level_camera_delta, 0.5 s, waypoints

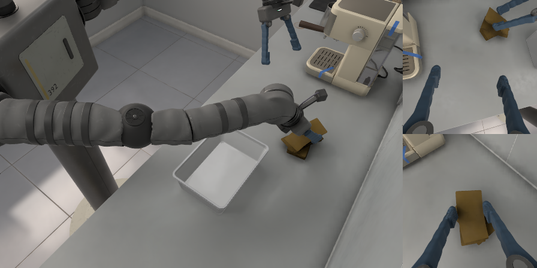R 325 703 566, 59 76 29, 43 0 -90, 57. L 265 609 817, 27 87 -42, -84 0 -55, 124. Camera 776, 0 79 62, 100 0 0

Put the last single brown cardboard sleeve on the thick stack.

R501514502500500499522 L500500500
